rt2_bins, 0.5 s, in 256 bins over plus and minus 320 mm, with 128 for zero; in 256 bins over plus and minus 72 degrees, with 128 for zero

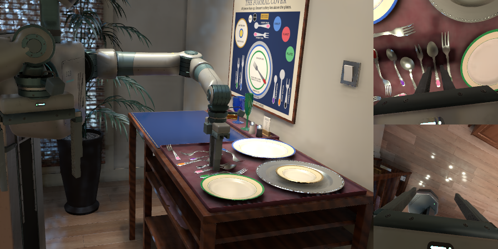R 274 -551 221, 0 0 -100, -77 -64 0, 128. L 604 98 31, 0 0 -100, 40 -92 0, 28. Base. Camera 625 -1240 532, -9 96 -26, 99 11 4

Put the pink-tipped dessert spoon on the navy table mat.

0 128 128 128 128 128 128 0 128 128 127 128 128 128 199 128 128 128
